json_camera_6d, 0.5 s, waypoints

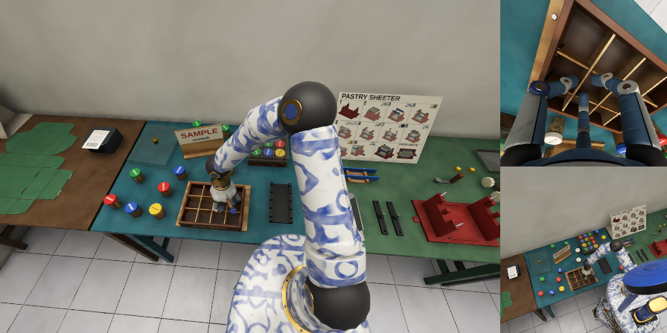R -94 144 811, 0 58 81, -100 -6 4, 25, tips 0 -18 146, 19 11 147, -18 11 147. Base. Camera 795, 0 -58 -81
{"arm": {"position": [-0.094, 0.144, 0.811], "rotation": [-0.075, 0.810, -0.581, -0.997, -0.063, 0.039], "gripper": 0.025, "thumb": [0.000, -0.018, 0.146], "index": [0.019, 0.011, 0.147], "middle": [-0.018, 0.011, 0.147]}, "base": [0.000, 0.000, 0.000]}

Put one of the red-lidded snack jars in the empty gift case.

{"arm": {"position": [-0.094, 0.133, 0.798], "rotation": [-0.075, 0.810, -0.582, -0.997, -0.063, 0.042], "gripper": 0.022, "thumb": [0.000, -0.019, 0.146], "index": [0.016, 0.009, 0.147], "middle": [-0.016, 0.009, 0.147]}, "base": [0.000, 0.000, 0.000]}
